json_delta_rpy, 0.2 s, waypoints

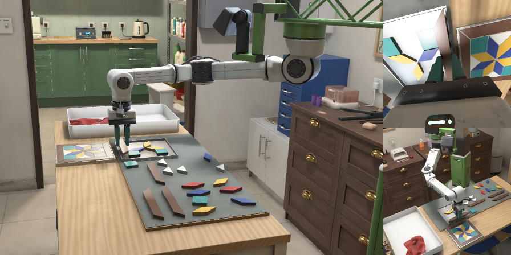R 775 439 54, 0 0 -100, 50 87 0, 23. Base. Camera -450 1380 565, 66 -70 -28, -72 -69 2

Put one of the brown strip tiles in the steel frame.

{"arm": {"position": {"x": 0.9, "y": 0.5, "z": -0.7}, "rotation": {"roll": 0.1, "pitch": -0.1, "yaw": 0.0}, "grip": 0.20}}
